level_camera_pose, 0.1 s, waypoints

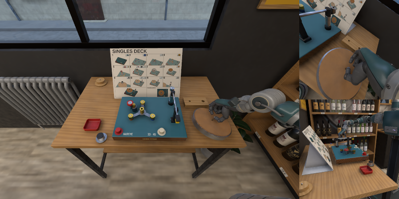R 312 479 347, -20 97 -13, -19 9 98, 8, tips 17 30 107, 18 64 108, 7 43 74, -10 40 66, -22 39 60. Base. Camera 1345, 0 71 70, 100 0 0
R578620337480597487481509598008t500500500i500500500m500500500r500500500l500500500 B500500500

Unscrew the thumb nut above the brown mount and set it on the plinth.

R578616337480597487481509598009m500500499r500500498 B499501500
